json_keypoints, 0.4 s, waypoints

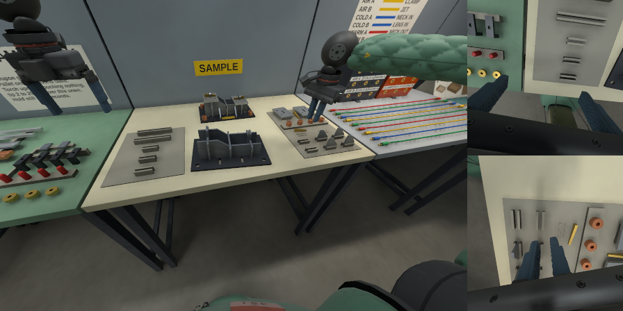R 615 -387 109, 0 1 -100, 94 34 0, 17. L 572 311 214, 0 0 -100, -4 -100 0, 110. Camera 142 -13 389, 73 -12 -67, -16 -99 0
{"right": {"points": [614.9, -388.2, 228.5, 597.4, -393.6, 108.5, 632.2, -381.1, 108.6]}, "left": {"points": [571.6, 310.8, 333.8, 568.7, 245.9, 213.8, 574.5, 375.8, 213.8]}}

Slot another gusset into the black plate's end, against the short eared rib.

{"right": {"points": [607.8, -450.2, 201.5, 588.9, -451.7, 81.5, 625.7, -448.9, 81.4]}, "left": {"points": [571.2, 310.0, 334.1, 568.1, 245.2, 214.0, 573.9, 375.1, 214.2]}}
